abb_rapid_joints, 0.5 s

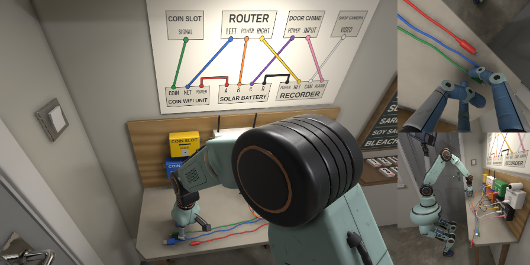R joints -23 26 107 -2 36 -76, 414 201 783, 0 5 -100, -18 98 5, 28, tips 0 28 102, 17 10 147, -16 9 147. Torso joints 159. Base. Head -8 34. Camera 69 198 1428, 82 -11 -56, -13 -99 0
MoveAbsJ [-23.1,25.6,106.8,-2.3,36.3,-75.7], vmax, fine, tool0;
g_MoveTo 28.1;
Set_thumb [0.0,28.0,102.4];
Set_index [16.7,9.7,146.7];
Set_middle [-16.3,9.5,146.7];
Set_torso [159.4];
Set_base [0.0,0.0,0.0];
Set_head [-7.5,34.1];

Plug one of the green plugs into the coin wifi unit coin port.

MoveAbsJ [-24.0,27.0,106.4,-2.2,35.7,-74.4], vmax, fine, tool0;
g_MoveTo 27.9;
Set_thumb [0.0,28.2,102.2];
Set_index [16.9,9.4,146.5];
Set_middle [-16.2,9.5,146.7];
Set_head [-7.5,34.2];
